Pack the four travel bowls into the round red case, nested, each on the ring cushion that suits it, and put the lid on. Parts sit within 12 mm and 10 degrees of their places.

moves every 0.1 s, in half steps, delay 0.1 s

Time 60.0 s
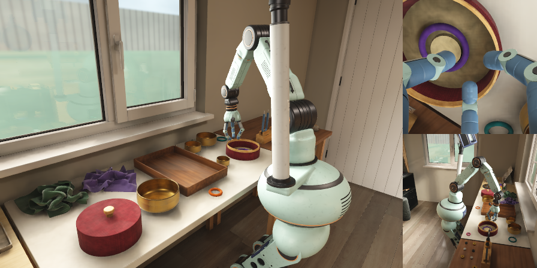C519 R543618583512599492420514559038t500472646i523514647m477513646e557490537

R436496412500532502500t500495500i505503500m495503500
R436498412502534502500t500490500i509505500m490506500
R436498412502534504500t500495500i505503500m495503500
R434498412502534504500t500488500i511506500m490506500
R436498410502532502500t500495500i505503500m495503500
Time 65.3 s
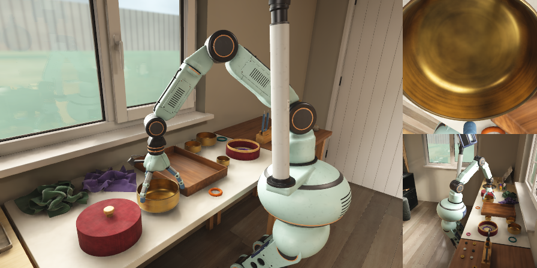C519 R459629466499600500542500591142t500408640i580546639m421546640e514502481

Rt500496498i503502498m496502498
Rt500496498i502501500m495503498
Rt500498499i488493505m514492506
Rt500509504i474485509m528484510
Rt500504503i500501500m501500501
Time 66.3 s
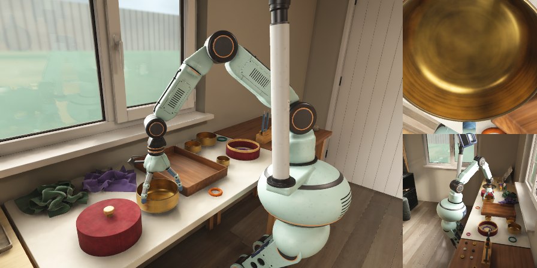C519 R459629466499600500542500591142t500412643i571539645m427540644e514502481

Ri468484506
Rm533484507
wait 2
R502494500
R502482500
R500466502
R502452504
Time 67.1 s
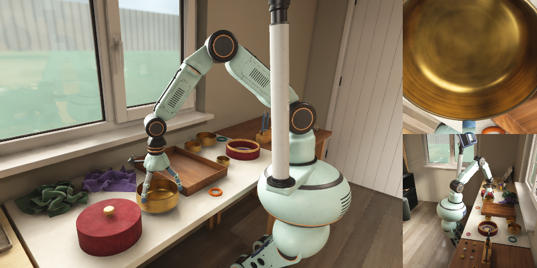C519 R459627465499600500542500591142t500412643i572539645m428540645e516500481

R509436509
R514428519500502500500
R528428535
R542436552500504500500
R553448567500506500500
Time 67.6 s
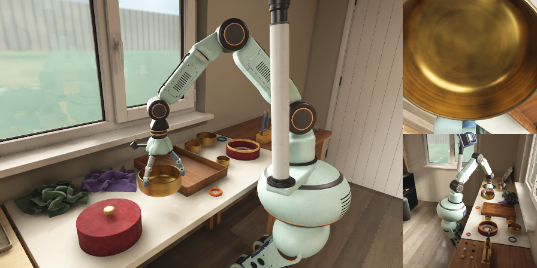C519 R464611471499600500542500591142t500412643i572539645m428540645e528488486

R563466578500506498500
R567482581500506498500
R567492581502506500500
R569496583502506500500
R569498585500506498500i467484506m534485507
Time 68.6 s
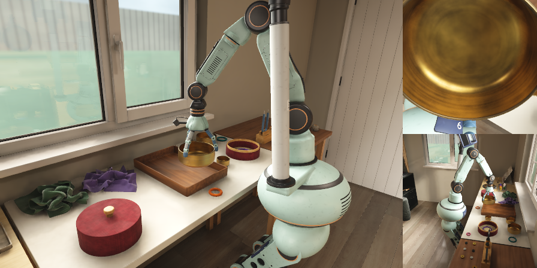C519 R499606516499600500552501585142t500412643i572539645m428541645e553476502

R567498583500506498500
R567498583500506498500
R569496583502506500500
R569496583502506500500
R567498585502506498500
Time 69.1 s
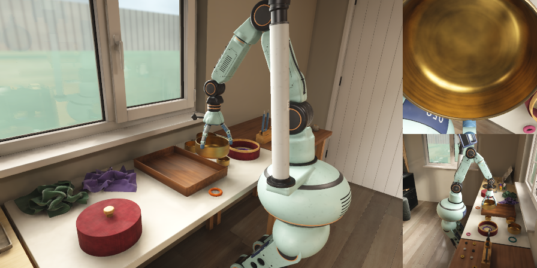C519 R518606538499600500557501582142t500412643i572539645m428541645e561474507

R567500583502506498500
R567498585502506500500t500517506i466485506m533485506
R567498585502506500500
R567498585500506498500
R567498585500506498500
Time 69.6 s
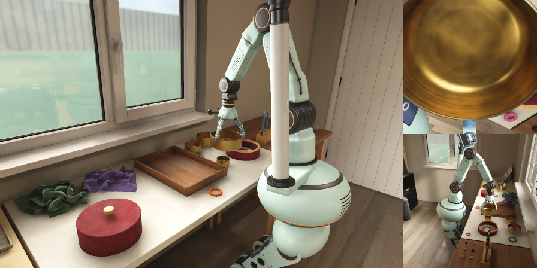C519 R536606561499600500561501579142t500412643i572539645m428541645e564476516

R567498585
R569498583502504498500
R567500581502504498500
R558504574
R551508563502502500500
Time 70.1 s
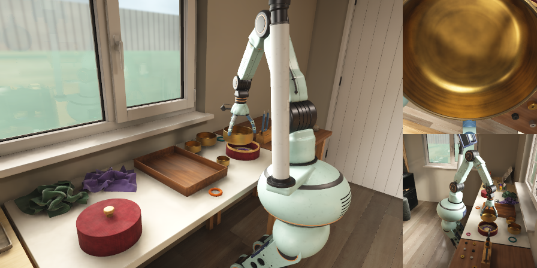C519 R554607583500600500564500577142t500412643i572539645m428541645e568481528

R535510545
R521510526
R509506513
hold
hold
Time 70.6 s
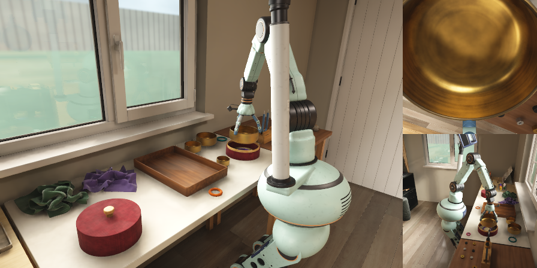C519 R561610592500600500565500576142t500412643i572539645m428541645e570484534

Rt501516505i465485505
R500498500
R500508502
R502520502
R502534500
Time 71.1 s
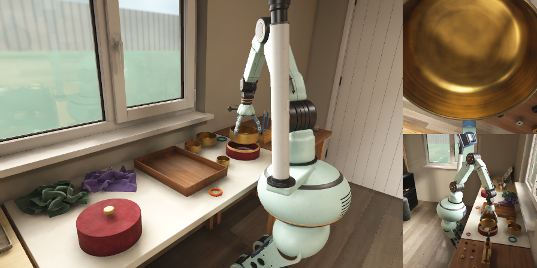C519 R561611593500600501565500576142t500412643i571539645m428540645e569485536

R502546500
R500546500
R500538500
R500528498
R500522498t501512504i474488506m525489506
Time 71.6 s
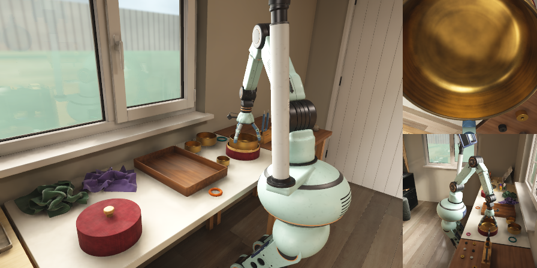C519 R562623593500600500565500576142t500412643i571539645m428540645e568491543

Rt500504502i491496503m508496503
Rt500499500i501501500m499501500
R500502500t500497499i503502500m498502500
Rt500496497i504502499m497502499
Rt500489492i511508492m490507492
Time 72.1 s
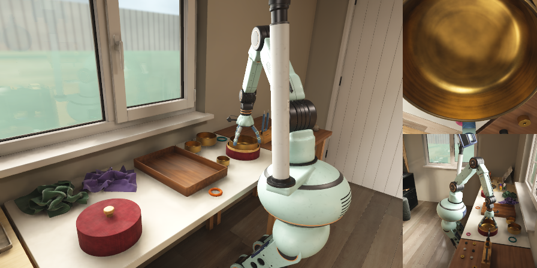C519 R561625593500600500565500576142t500409642i575541645m425542644e567492544

Rt500493495i509507493m492506493
Rt500498499i506505495m494504496
Rt500503502m499501499
Ri499500500
Rt500502501
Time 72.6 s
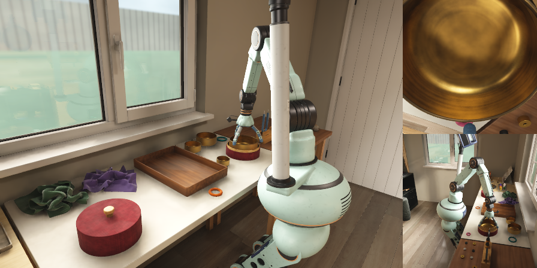C519 R561625593500600500565500576142t500404638i582547639m418547638e568492544

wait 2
R500490500t500502501i499500501m501500501
R500480502498500500500t500505503i497498503m504498503
R499474506t500508504i491495505m510495505
R497472512500502500500t500504503i496498503m504498503
R494474523500508500500t500502502i496498503m503498502
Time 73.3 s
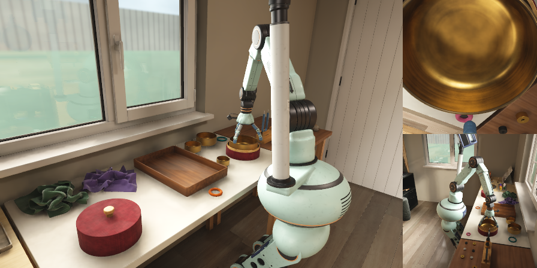C519 R561621593500600500565500576142t500409641i579546641m421546641e568490542

R491476533498510500500t500506504i494496504m505497504
R488482539498512502500t500502501i496498502m503498502
R488490541498514502500t500511504i484491506m515491506
R489494543498514502500t500507502i493496502m505497502
R489496543498514502500t500509502i494496501m507496501
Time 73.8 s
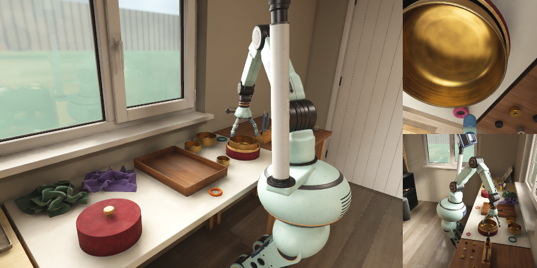C519 R559616603499600498573502568142t500418646i567539647m432539647e568492545

R489498543498516502500t500506500i499499498m503498499
R487500544498516502500t500507500i493496499m508495500
R487500544500514502500t500509500i492495500m509495500
R489500543500514502500t500509500i492495500m508495500
R489500543500514502500t500508500i496498500m504498500
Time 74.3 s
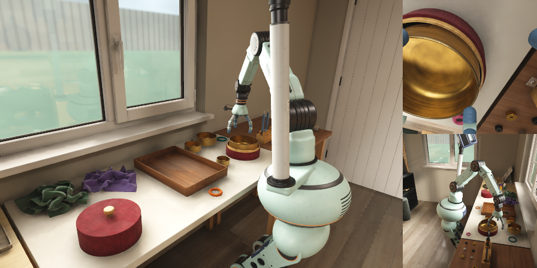C519 R555615615496600497582505558119t500431647i558533647m442533647e567499551

R489500543498516502500t500507500i492495500m508496500
R489500543498516502500t500506500i496498500m509495500
R489500543500514504500t500507500i492495500m510494500
R489500543500514504500t500507500i491495500m508495500
R489500543500514502500t500507500i490494500m508495500
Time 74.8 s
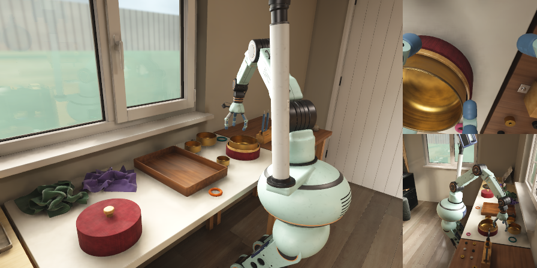C519 R552615627494600497589507545096t500442647i549528647m453527647e567507558

R489500543500514502500t500507500i490495500m504498500
R487502544500516502500t500507500i492496500m508495500
R489504543498516502500t500507500i496498500m504498500
R489506543500514504500t500511500i492495500m509495500
R488510541500514504500t500512500i491495500m509495500
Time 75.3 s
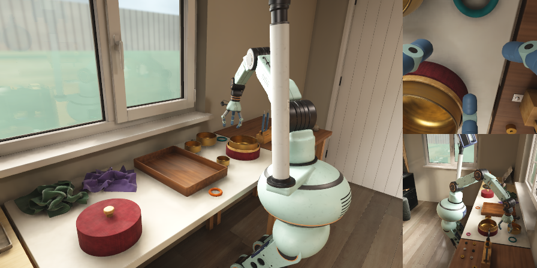C519 R548615639491600496594510532074t500453647i538522647m462522647e567517565

R490514539500514502500t500512500i490494500m511494500
R490522537500512502500t500512500i491495500m509495500
R491526533500510502500t500513500i492495500m508495500
R492530523500508502500t500506500i495497500m505497500
R496530515t500506500i495497500m505497500
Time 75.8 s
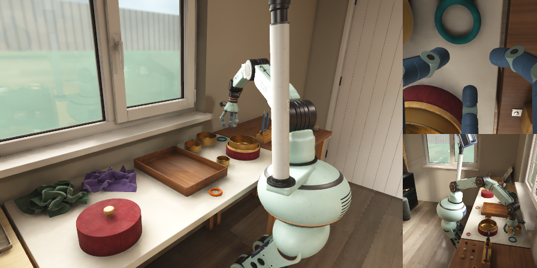C519 R545621648489599497597512521041t500472647i525514647m475514647e567530570

R499524506t500504498i495497498m505497498
R500516502t500513495i484491493m516491493
Rt500504499i495497498m506497498
R500502500t500509497i489493495m512493495
Rt500495503i507504504m493504504
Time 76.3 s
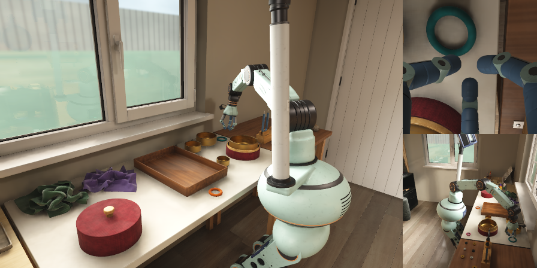C519 R545625650488599497597512520017t500482644i513508643m487508643e567533571

hold
R500502500
R496514498t500497501
R494528499
R494544499
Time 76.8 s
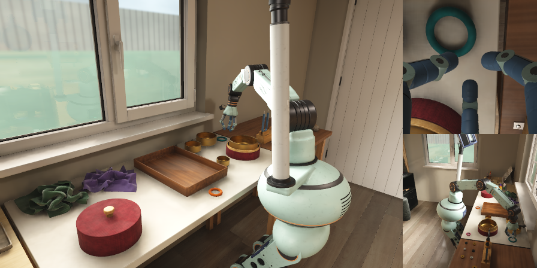C519 R545626650488599498597512520029t500478647i520511647m481511647e567534572

R498556498502502500500
R500554498
R500544500
R498532500
R500524500
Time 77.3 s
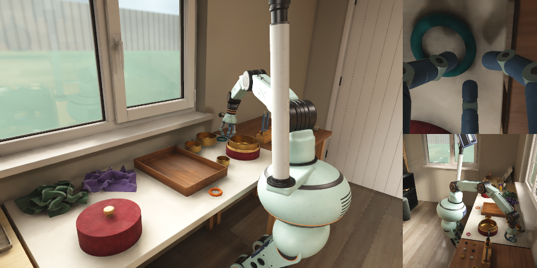C519 R544640649488599498597512520030t500477647i520511647m480512647e566542574

R500512500
Rt500505500i496498500m504498500
hold
Rt500505500
Rt500505500i496498501m504499501
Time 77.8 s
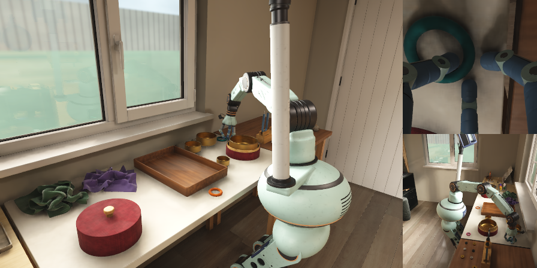C519 R544641650489599499597511520023t500481647i517509646m483509646e566542574

Rt500505500m503499501
Rt500505500i497499501m503499501
Rt500505500i496498500m504498500
Rt500500499i495498500m500501500
Rt500502499i498499499m502499499
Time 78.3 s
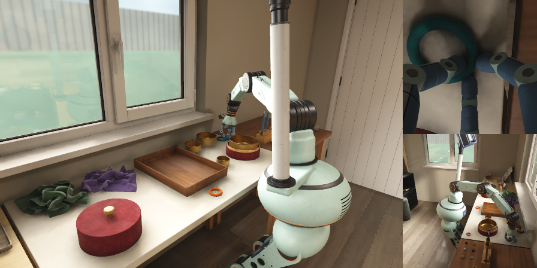C519 R544641650489599499597511520014t500486647i513507647m485508647e566542574

Rt500506497i495497497m506497497
Ri496498498
Ri496498498
Rt500505498m505497498
hold
Ri496497498
R500504500
R500496500
R500480498500498500500
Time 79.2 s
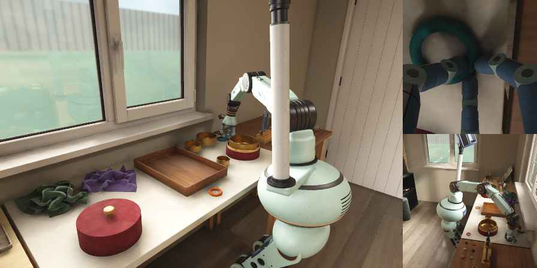C519 R544641650489599498597512520013t500487647i512507646m486508646e566542574

R500462498500494500500
R502452496500488500500
R503450492500480498500
R505448487500474498500m504496498
R506446481500470498500
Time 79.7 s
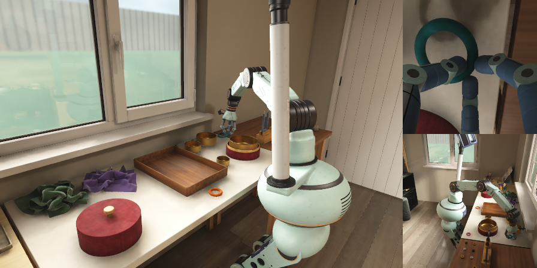C519 R544630648490599498595511531012t500487647i512507646m487508646e566533571

R509446475500466496500
R511448467502464496500
R512454459502464498500
R515458452500464498500
R519466448500462496500
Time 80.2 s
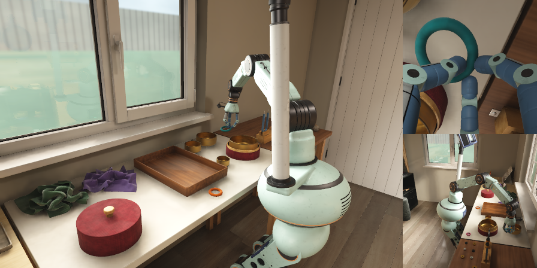C519 R547617639493600496580508560012t500487647i512507646m486507646e566516564

R520474444502462496500
R520480440502464498500
R519486438502464498500
R520490440502464498500
R520490440502464498500
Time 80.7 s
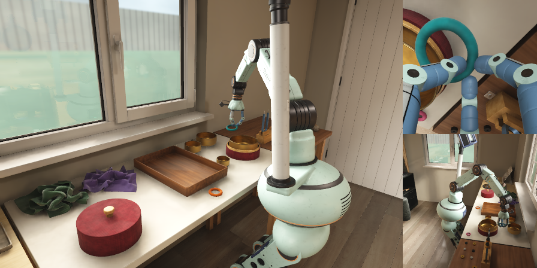C519 R553611625497600497557504582012t500487647i512507646m486507646e567503555

R522490439502464498500
R521492437500464498500
R521494435500466498500
R521496435502472500500
R518502446502480500500
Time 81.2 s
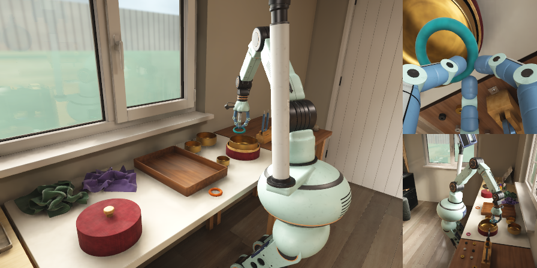C519 R559609608499600498527502596012t500487647i512507646m486507646e569491544

R514510462t500505497i497497498
R508512479498498498500
R503506492
hold
hold
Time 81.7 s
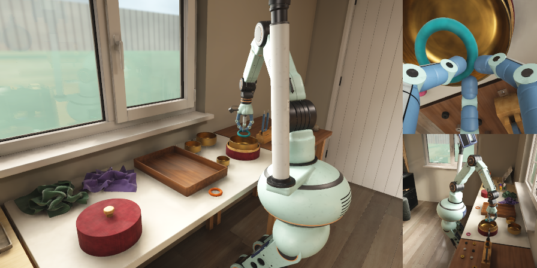C519 R562611599500600499518501598012t500487646i512506646m486507646e570487539

hold
R498510498496500500500
R497522494494500503500
R498542496
R500556498498500500500i497498499
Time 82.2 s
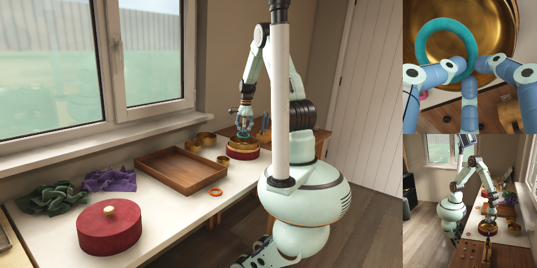C519 R561614598499600496518504598012t500487646i512506646m486507646e569489541

R500560498498500500500
R500554500
R500546500
R500538500
R500528500
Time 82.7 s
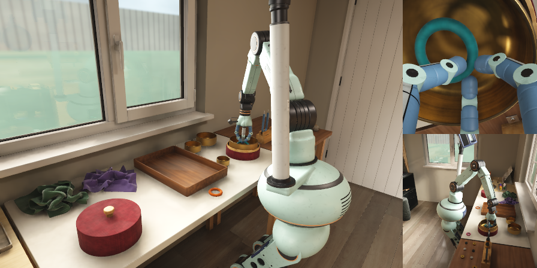C519 R561630598499600495518505598012t500487646i513507646m486507646e568498550

R498520500t500504498i498498499m503497499
Rt500501500i499499500m501499500
R500502500t500499500i501501500m499501500
Rt500497500i502501500m498501500
hold
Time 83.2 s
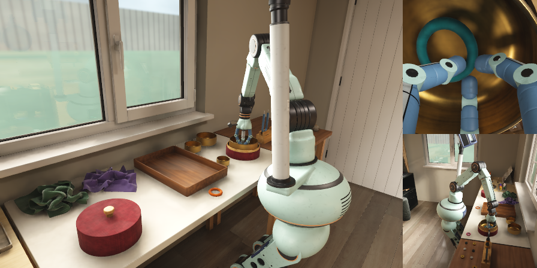C519 R561632598499600495518505598015t500486646i513507646m485508646e567499552

hold
Rt500498500i501501500m501500500
Rt500498500i501501500m501500500
Rm500501500
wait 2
R500488500
R500472500
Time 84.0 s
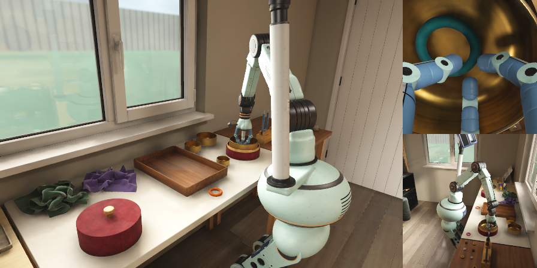C519 R561632598499600495518505598019t500482646i515509646m485509646e567498551

R500450500
R498434500t500493500i506504500m494503500
R488432505500496500500
R473442515500488500500
R453462527500478500500t500490500i510506500m490505500
